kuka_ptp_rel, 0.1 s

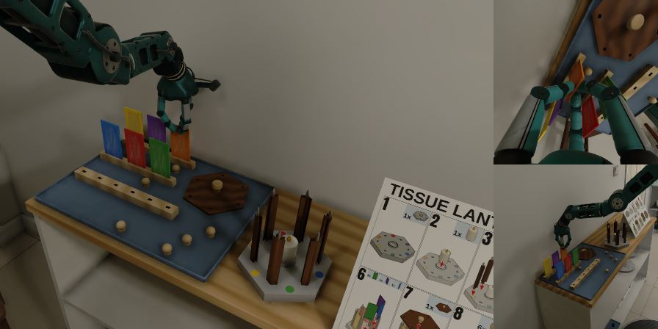R joints -47 38 43 -13 -41 -160, 475 404 129, 2 1 -100, -83 -56 -2, 8, tips 0 -12 153, 11 6 153, -11 6 153. Torso joints 826. Base. Camera 148 -474 668, 43 70 -57, 87 -48 8

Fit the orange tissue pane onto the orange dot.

PTP_REL {A1 0.00, A2 -0.05, A3 0.11, A4 0.02, A5 -0.05, A6 -0.02}
GRIP(5.1)
SET_middle({middle_x 1.2, middle_y -0.4, middle_z -0.2})
